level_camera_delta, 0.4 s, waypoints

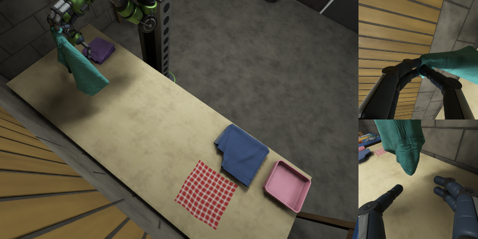R -507 884 698, 29 41 -87, -96 7 -28, 59, tips 0 -39 145, 12 38 147, -12 38 146. L -411 517 547, -55 20 -81, 4 98 22, 0, tips 0 10 144, 12 -2 146, -12 -2 147. Base. Camera 1113, 8 93 35, 100 -8 0

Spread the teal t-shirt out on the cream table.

R525496498489489505501t500500500i500501500m500500500 L500500500t500478488i500517490m500518489 B500500500
